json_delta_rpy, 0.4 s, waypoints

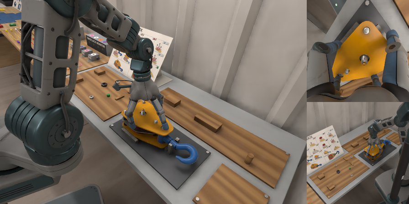R 481 7 76, 6 -17 -98, 95 31 0, 124, tips 0 -71 157, 107 0 151, 0 72 158, -98 0 156. Base. Camera 252 -461 540, 38 70 -60, 90 -44 5

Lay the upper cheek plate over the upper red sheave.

{"arm": {"position": {"x": 0.0, "y": 0.2, "z": -1.8}, "rotation": {"roll": 0.1, "pitch": 0.0, "yaw": 0.1}, "grip": 0.68, "thumb": {"thumb_x": 0.0, "thumb_y": 23.6, "thumb_z": -1.4}, "index": {"index_x": -4.5, "index_y": 0.0, "index_z": 2.7}, "middle": {"middle_x": 0.0, "middle_y": -37.0, "middle_z": -3.5}, "ring": {"ring_x": -0.5, "ring_y": 0.0, "ring_z": 0.1}}, "base": {"forward": 0.1, "left": 0.0, "turn_left": 0.0}}
